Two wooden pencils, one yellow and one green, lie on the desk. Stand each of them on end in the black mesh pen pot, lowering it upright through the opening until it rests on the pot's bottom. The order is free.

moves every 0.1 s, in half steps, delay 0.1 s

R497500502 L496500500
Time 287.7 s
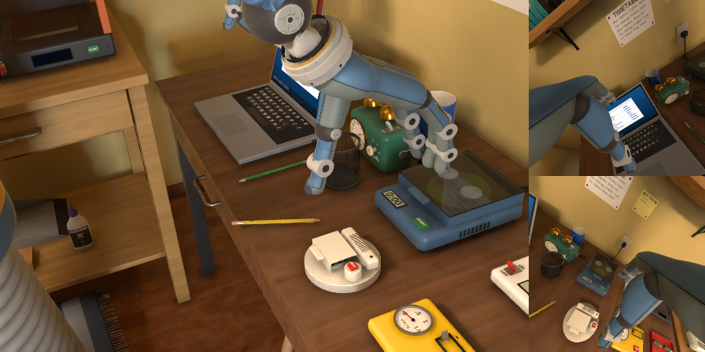C534 R531627441500600500593500536154t526483696i537667699m507668700r478668694e439474401 L495613581500600500407500464154t526517696i537333698m507332700r478331694e385474547

Ri499500500m500497500
Ri496500500m500469498r500484502
Ri493500499m501431477r500434490
Ri492500499m503415440r502407454
Ri494501499m503440434r504423417
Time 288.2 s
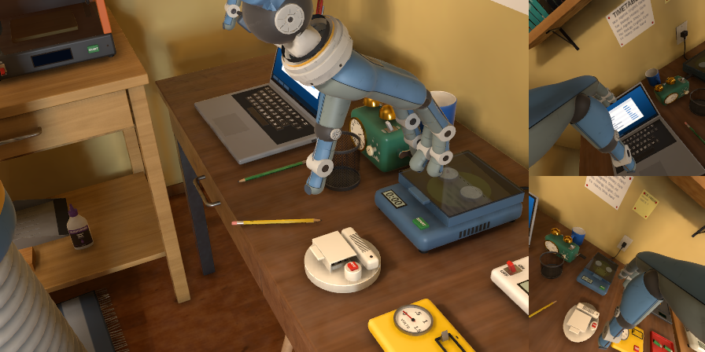C534 R531627441500600500593500536139t526483696i533666698m507630694r478641695e439475401 L494613580500600500407500464154t526517696i537333698m507332700r478331694e385473547

Rm503476454r504466428
Ri499500500m501494482
R497500499m500498490r500500489
Rt500501500i500499500m500500493
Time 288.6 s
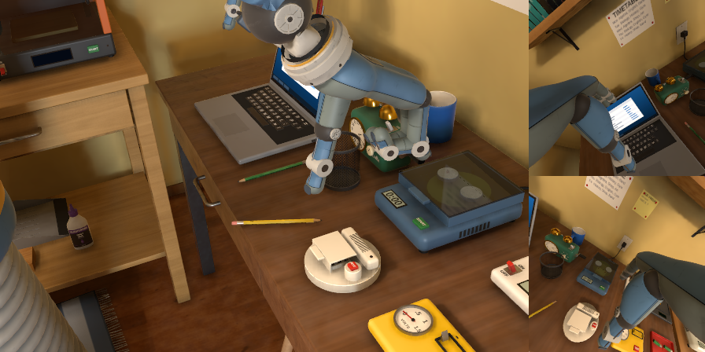C534 R531627441500600500593500536111t527482696i527668697m511570627r482565609e439474401 L494613580500600500407500464154t526517696i537333698m507332700r478331694e385473547

R493502508496498500500t500509502i499491503r500500499
R485506522489498504500t500514502i499486502
R476514542482490508500t500514501i500482501
R468522556478482510500i500488500
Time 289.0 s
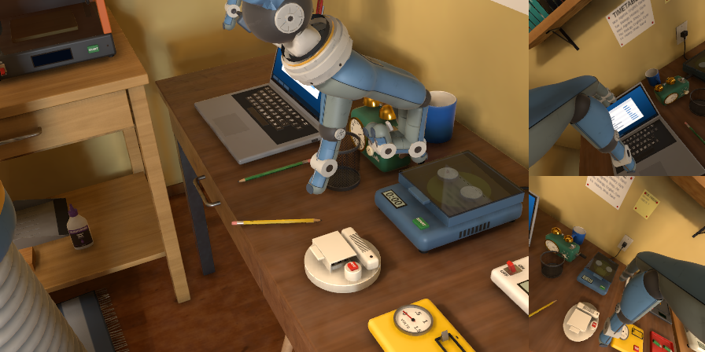C534 R530628442499600499593501537099t526490698i526658700m511570620r482565606e439474403 L494613580500600500407500464154t526517696i537333698m507332700r478331694e385473547

R464526562478472510500i500489500
R463528561483466510500t500500498i500487500
R465530555489464509500t500503498i500488500
R466532552494462510500t500510500i500489500 L497500499
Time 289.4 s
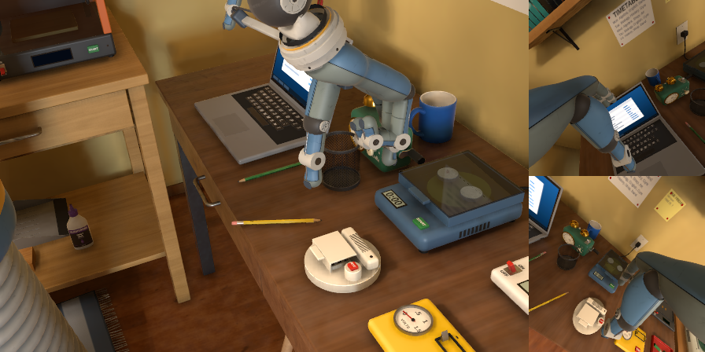C534 R525631450494599486587512547080t527499698i526640700m511570620r482565606e439476415 L494613581500600500407500464154t526517696i537333698m507332700r478331694e385473547

R465534551497460511500t500512500i500488499
R466538552499460510500t500511500i500488495
R466538550501460509500t500511500i502488487
R466540550504460507500t500511500i504488481
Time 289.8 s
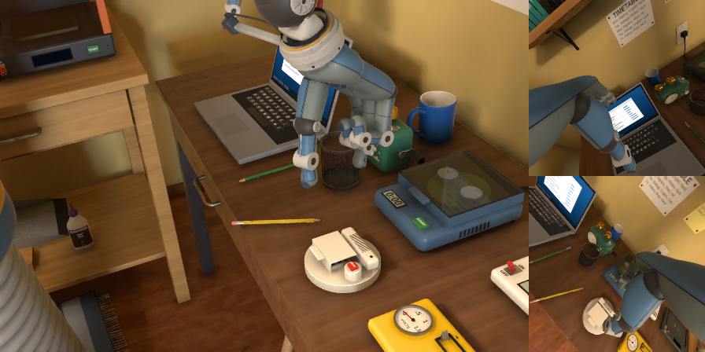C534 R520636458491598481574519564060t527511698i527623698m511570620r482565606e443481411 L494613580500600500407500464154t526517696i537333698m507332700r478331694e385473547

R467542547507460508500t500511500i503490485
R468544544508460507500t500510496i502490492
R470544540510462506500t501510490i501491498
R471546538510462506500t502511484i501495500
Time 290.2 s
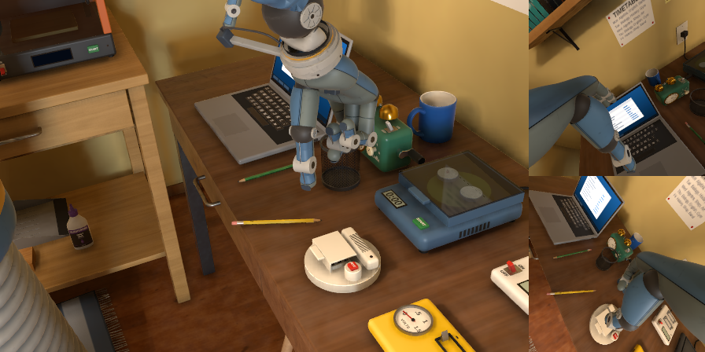C534 R515643466492598479557521579038t527525697i531608679m511570620r482565606e450489404 L494613581500600500407500464154t526517696i537333698m507332700r478331694e385473547

R473546537512462505500t502511482i501495500
R473550534514462504500t501510488i500495500
R476550530515462503500t500508494i500496500
R477552527515462503500t500507498
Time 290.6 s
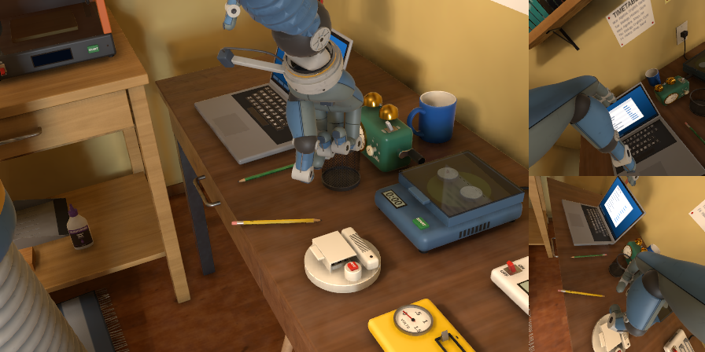C534 R511650472493598482538519590020t529540678i532601678m511570620r482565606e457502394 L495613580500600500407500464154t526517696i537333698m507332700r478331694e385473547

R479552524516462500500t500506500
R480554521516462500500t501503500
R482562520519468496500t501505499i501495498m500500497r500500498
R482574517520474495500t500503500i500499500m500499500r499500500
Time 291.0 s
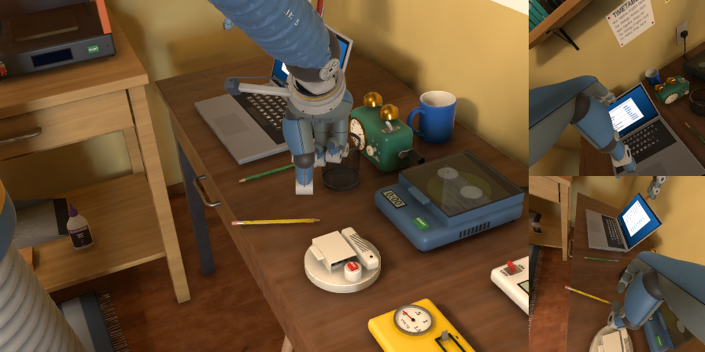C534 R508658477495599487517513598011t529547676i532599679m511570620r482565606e462518385 L495613580500600500407500464154t526517696i537333698m507332700r478331694e385473547

R484576512520484495500t500503499i500497499m500500499r500500499
R488570507518492494500t501507498i501494498m500500496r500501496
R494550501513498495500t500501500i500502500m500501501r500500501
Ri499504501
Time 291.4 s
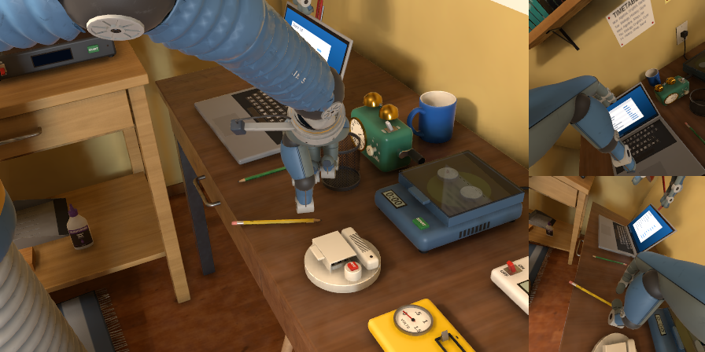C534 R506670479499600496505504600004t530552675i532595677m511570617r482565604e464534378 L495613580500600500407500464154t526517696i537333698m507332700r478331694e385473547

hold
Rm500500501
hold
hold
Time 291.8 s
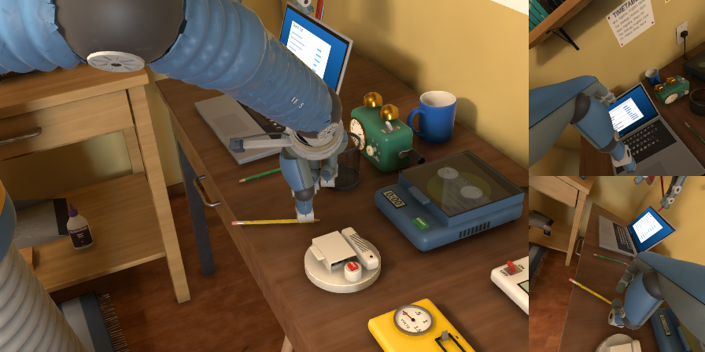C534 R506673480500600500505500600007t530552676i532599678m511570620r481565607e464538375 L494613580500600500407500464154t526517696i537333698m507332700r478331694e385473547

hold
hold
R495500503
hold
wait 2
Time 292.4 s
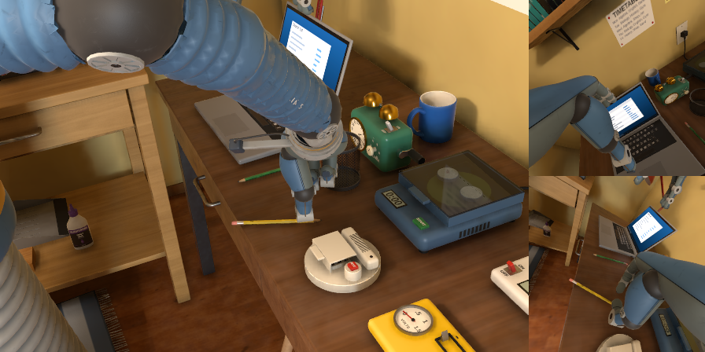C534 R505673480500600500505500600007t530551676i532599678m511570620r481565607e464538375 L495613580500600500407500464154t526517696i537333698m507332700r478331694e385473547

R496504500
R496522500
R495542499
R495554499
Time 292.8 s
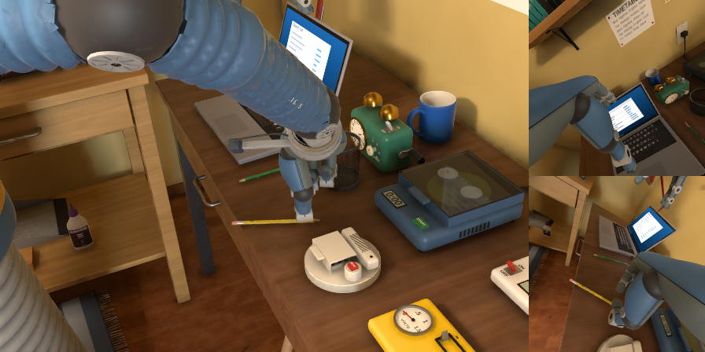C534 R505674480500600500505500600007t530551676i532599678m511570620r481565607e464539375 L494613580500600500407500464154t526517696i537333698m507332700r478331694e385473547

R496554500
R498542501
R498530501
R496518500
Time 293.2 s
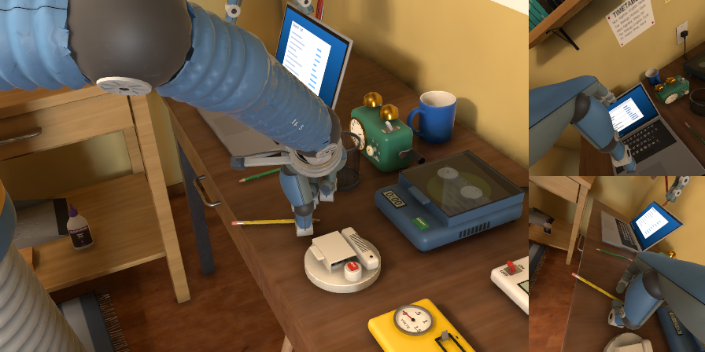C534 R505682480500600500505500600007t530551676i532599678m511570620r481565607e465545377 L495613580500600500407500464154t526517696i537333698m507332700r478331694e385473547

hold
Ri500501502
hold
hold
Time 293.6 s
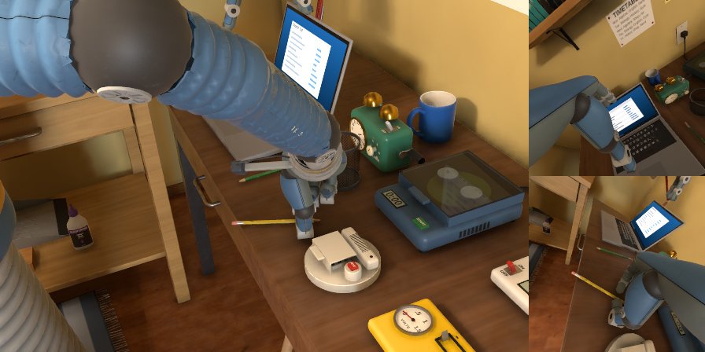C534 R505683480500600500505500600007t530551676i532597677m511570620r481565607e465547377 L494613580500600500407500464154t526517696i537333698m507332700r478331694e385473547

Ri499502503
Rt500505500i500498502
Ri500497501
Ri500496501
Rt500503500i500496501
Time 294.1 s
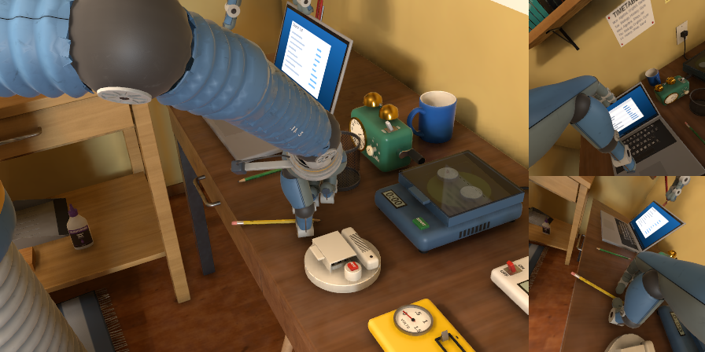C534 R505683480500600501505499600001t530555676i533595677m511570620r481565607e465547376 L494613581500600500407500464154t526517696i537333698m507332700r478331694e385474547

Ri500497501
Rt500503500i500497501
Rt500503500i500497501
Rt500504500i500497501
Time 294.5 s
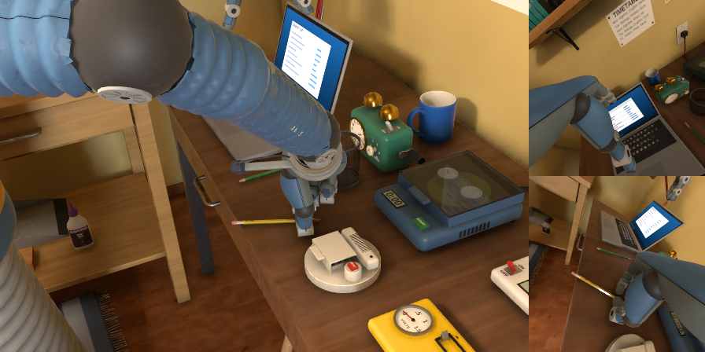C534 R505683480500600500506500600000t530558676i533591677m511570620r481565607e465547377 L494613581500600500407500464154t526517696i537333698m507332700r478331694e385474547

Rt500504500i500497501
Rt500504500
Rt500504500i500497502
Rt500499500i500501502
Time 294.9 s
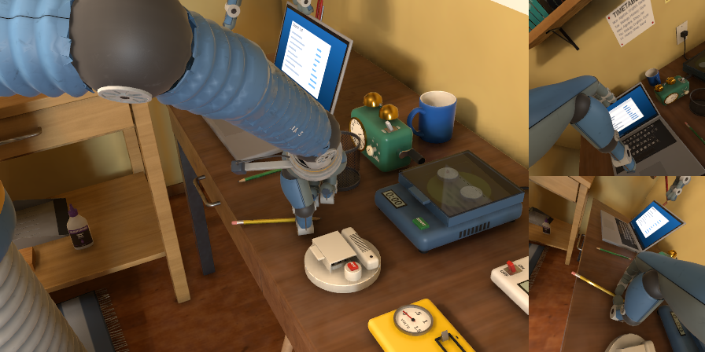C534 R505683480500600500506500600000t530563676i533588677m511570620r481565607e465547377 L494613580500600500407500464154t526517696i537333698m507332700r478331694e385474547

Rt500500499i500501500m500500499r500500499
Rt500502498i500499499m500499495r500500495
R495506496t500503499i500498500
R495496496m500499495r500500495
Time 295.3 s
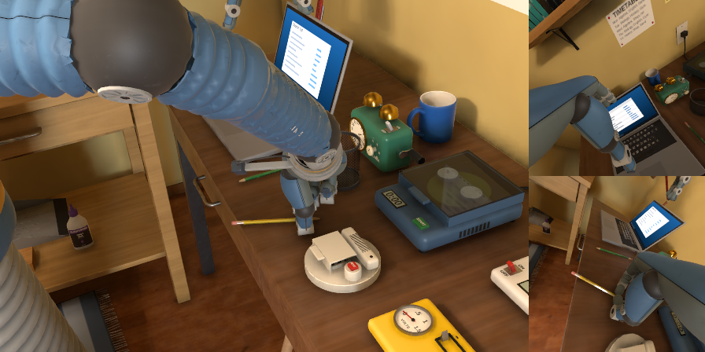C534 R505683480500600500506500600000t530563675i533588677m511570616r481565603e465547377 L495613580500600500407500464154t526517696i537333698m507332700r478331694e385474547

R495486496m500500495r500500495
R496480498m500500495r500501495
R497466499i500498499m500500495r500501496
R497450502500500500500t500503499m500500495r500501496
